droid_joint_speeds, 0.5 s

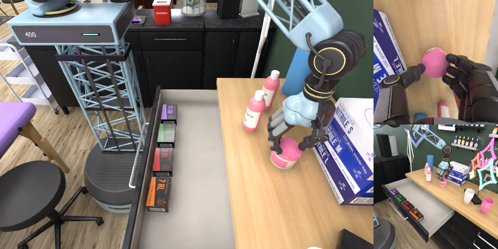R joints -78 71 -34 59 37 60 146, 461 776 213, 1 0 -100, -20 -98 0, 50, tips 0 -37 175, 30 32 177, 0 36 174, -30 29 177. Torso joints 748. Camera 863 486 700, -70 -3 -72, -3 100 -1

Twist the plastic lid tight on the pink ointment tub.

[-0.03, 0.03, -0.08, -0.02, 0.09, 0.03, 0.23, 0.77, 0.000, 0.000, 0.000, 0.000, 0.000, 0.000, 0.000, 0.000, 0.000, 0.000, 0.000, 0.000, 0.001]
